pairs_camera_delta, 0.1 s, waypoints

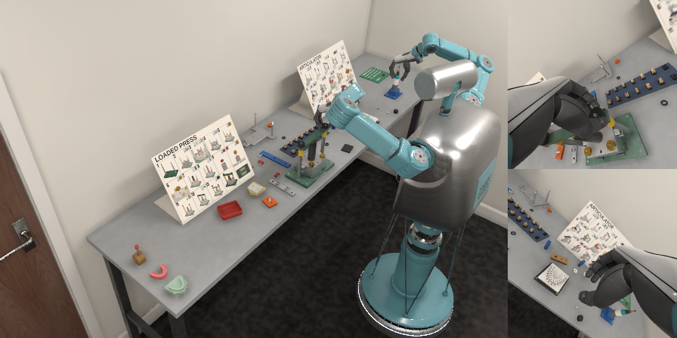R 680 -435 2207, 0 76 65, -75 -42 50, 28, tips 15 25 124, 23 69 125, 7 68 126. L 315 -194 2055, 0 76 64, 91 26 -32, 20, tips 22 -31 123, 24 -66 125, 5 -65 124. Base. Camera 1388, 0 -76 -64

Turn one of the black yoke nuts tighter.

R: position x=+0 y=+0 z=+0 grip=+1 thumb thumb_x=+0 thumb_y=+0 thumb_z=+0 index index_x=+1 index_y=+0 index_z=+0 middle middle_x=+0 middle_y=+0 middle_z=+0 | L: position x=-1 y=+0 z=-1 rotation rx=+0.0 ry=+4.9 rz=+3.6 grip=-15 thumb thumb_x=-8 thumb_y=-29 thumb_z=-13 index index_x=-2 index_y=+15 index_z=-5 middle middle_x=+1 middle_y=+12 middle_z=-5 | base forward=+0 left=+0 turn_left=+0.0
